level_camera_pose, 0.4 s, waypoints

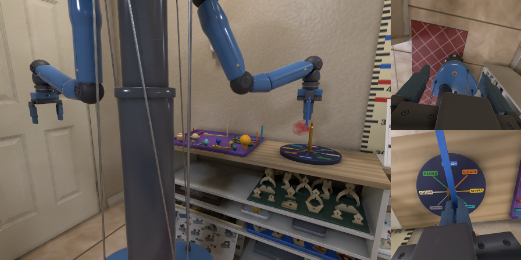R 500 149 955, 0 100 0, -89 0 46, 9. L -672 154 970, -3 100 2, 52 0 86, 94. Base. Camera 339, 0 21 98, 100 1 0
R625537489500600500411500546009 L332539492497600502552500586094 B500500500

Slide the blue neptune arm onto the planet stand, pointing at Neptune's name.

R627537487500600499417500556000 L332539493
